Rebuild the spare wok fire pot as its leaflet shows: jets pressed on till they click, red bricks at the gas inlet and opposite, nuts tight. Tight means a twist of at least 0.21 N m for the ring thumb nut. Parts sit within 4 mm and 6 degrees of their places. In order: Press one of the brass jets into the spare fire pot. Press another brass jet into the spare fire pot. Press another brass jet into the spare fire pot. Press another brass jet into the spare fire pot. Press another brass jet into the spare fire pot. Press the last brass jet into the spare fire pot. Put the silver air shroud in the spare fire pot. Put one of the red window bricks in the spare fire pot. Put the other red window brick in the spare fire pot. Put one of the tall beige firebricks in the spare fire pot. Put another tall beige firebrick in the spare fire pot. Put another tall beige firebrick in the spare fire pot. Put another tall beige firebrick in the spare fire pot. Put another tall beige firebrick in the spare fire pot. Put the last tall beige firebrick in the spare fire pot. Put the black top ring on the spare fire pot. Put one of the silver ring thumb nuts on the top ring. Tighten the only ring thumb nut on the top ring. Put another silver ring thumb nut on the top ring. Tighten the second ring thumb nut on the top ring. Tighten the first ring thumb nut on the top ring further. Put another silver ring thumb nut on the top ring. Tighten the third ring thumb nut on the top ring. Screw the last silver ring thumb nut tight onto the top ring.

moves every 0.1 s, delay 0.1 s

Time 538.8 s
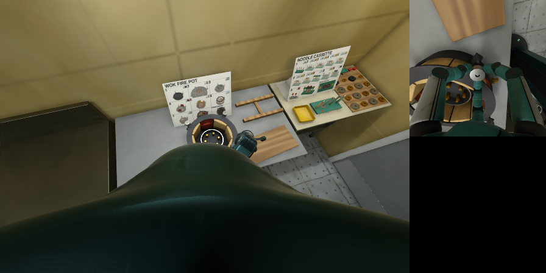C567 R554695317500600500459500409026t500478652i518511652m481511653e507645249

R500501500500464500500t500497500i502501499m498501499
R500501499500450500500t500493500i507504500m493504500
R501500500500444500500t500493500i508505501
R501499501500456500500t500507500i497498501m506497500
Rt500512500i492495501m510494500
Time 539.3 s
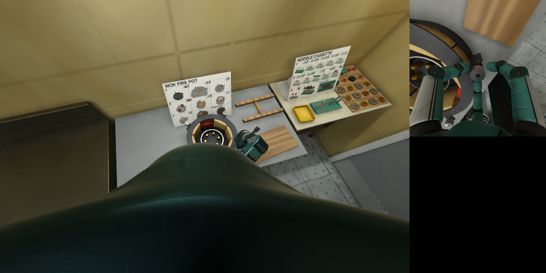C567 R554695317501600500529500404041t500472652i526515652m476514653e512645253

Rt500512500i491495501m511494500
R500500499500503500500t500502500i490494500m500500499
R500501499500512500500t500506497i493496496m510494495
R500501499500525501500t500518489i480488486m524486484
R500501500500534501500t500528483i470483476m534480475
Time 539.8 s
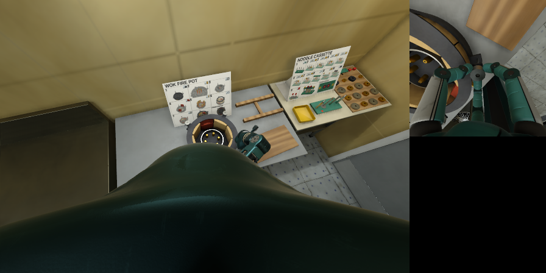C567 R554695317500600500527500404024t500480653i518510653m482510653e513645254

R500500500500538500500t500531481i467481473m536479471
R500499500500538499500t500525486i473485481m530482479
R500499500500538499500i474485482
R500499500500530499500t500527484i471483479m533480476
R500499500500516499500t500530482i468481475m535479472
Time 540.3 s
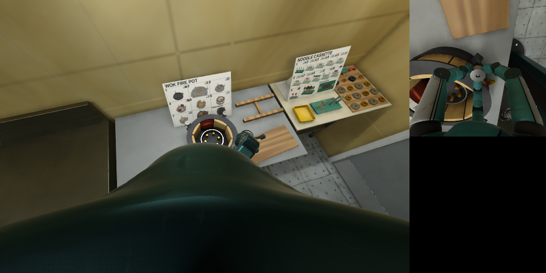C567 R554696317500600500463500407022t500481652i517510652m483510652e508645249

R501499500500505500500m535479473
Ri466480474m534479473
Ri466480473m534479473
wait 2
R500499498500499500500t500515492i481489489m519488489
R500499498500498500500t500499500i499500500m501500500
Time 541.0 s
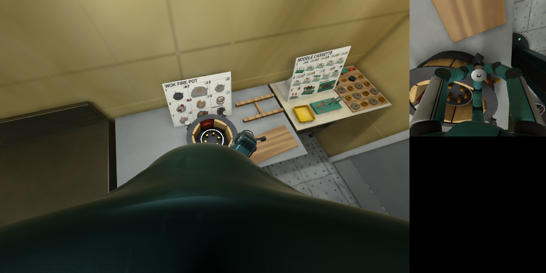C567 R554696317500600500456500410021t500483651i518510652m484509652e507645248

R501499498500497500500i501500500m499500500
R501499498500493500500t500499500m499501500
R500500498499476500500t500499499i501501499m499500499
R500501499499457500500t500498499i502501499m499500499
R500500500500446501500t500491499i507504500m493504499
